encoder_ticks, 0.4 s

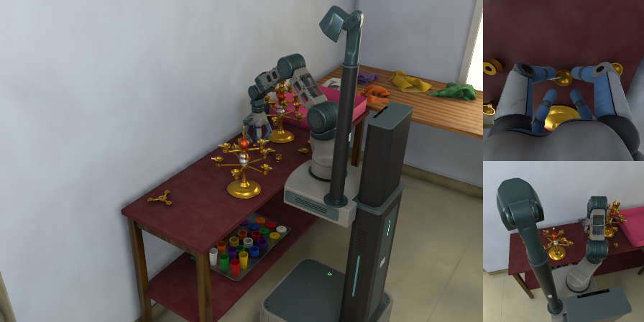R joints 52 -37 45 93 0 42 32, 577 -243 57, 0 0 -100, 68 -73 0, 46, tips 0 -33 158, 33 0 158, 0 32 157, -32 0 158. Torso joints 594. Base. Camera -709 1617 1273, 51 -69 -51, -80 -60 0
2643,1622,2560,3103,2051,2529,2412,46,0,-33,158,33,0,158,0,32,157,-32,0,158,594,0,0,2048

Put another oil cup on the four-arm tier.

2637,1627,2596,3097,2051,2499,2411,45,0,-30,158,30,0,158,0,30,157,-30,0,158,594,0,0,2048
